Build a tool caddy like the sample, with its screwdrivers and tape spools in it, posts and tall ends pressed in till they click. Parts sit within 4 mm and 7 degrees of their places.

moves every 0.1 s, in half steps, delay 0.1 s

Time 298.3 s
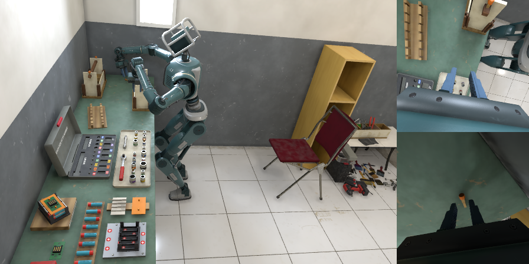C533 R366765857527595482553501585028e424701858 L419709684495597526599500517031e459695617

R505528495
R506534497
R506532497
R504526497
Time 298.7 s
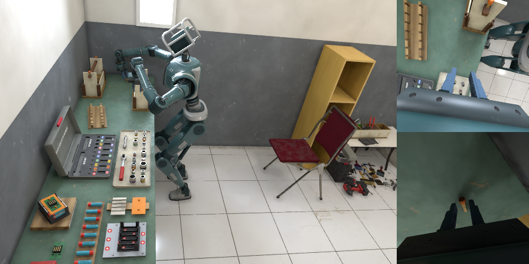C533 R367772856527595482553501585028e424703858 L419709684495597526599500517031e459695617

R502514498
hold
hold
R500498500500498500472
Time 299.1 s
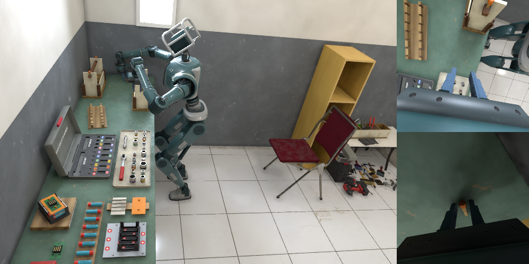C533 R367773856527595482553501585028e424704858 L419709684495597526599500517031e459695617

hold
R500500500500500500500
hold
hold
